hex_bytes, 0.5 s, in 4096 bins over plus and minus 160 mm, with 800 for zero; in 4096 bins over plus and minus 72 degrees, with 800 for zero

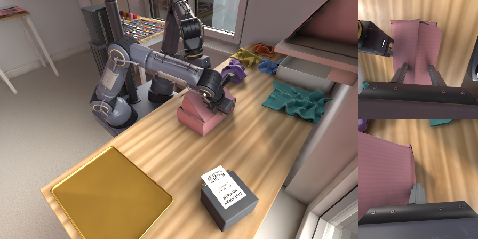R 162 534 608, 35 87 35, 71 0 -70, 0. L 71 461 700, 18 97 -18, -69 25 68, 54. Base. Camera 606, -2 68 73, 100 3 0

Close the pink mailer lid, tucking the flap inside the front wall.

7FE805802800800800FF980477E92286880080181F800800800
